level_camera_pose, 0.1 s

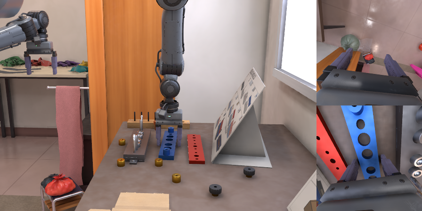R 40 449 1199, 0 100 0, -99 0 10, 66. L -482 217 1406, 0 100 0, -100 0 -5, 94. Base. Camera 466, 0 25 97, 100 0 0
R510612550500600500401500510066 L380554601500600500400500495094 B500500500

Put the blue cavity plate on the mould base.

R510613550
